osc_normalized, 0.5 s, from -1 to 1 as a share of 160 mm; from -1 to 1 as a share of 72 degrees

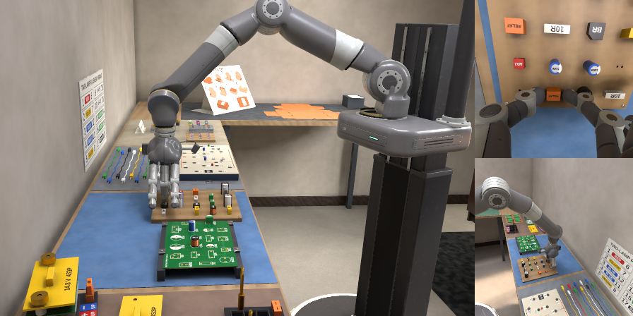R 665 -220 25, 1 3 -100, 34 94 3, 26, tips 0 -26 176, 30 125 157, 0 24 179, -30 121 161. Base. Camera 1043 994 518, -43 -85 -29, -90 44 3

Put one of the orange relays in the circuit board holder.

[0.000, 0.000, 0.000, 0.000, 0.000, 0.000, 0.96, 0.000, 0.043, 0.000, 0.000, -0.024, 0.017, 0.000, -0.054, -0.012, 0.000, -0.016, 0.018, 0.000, 0.000, 0.000]
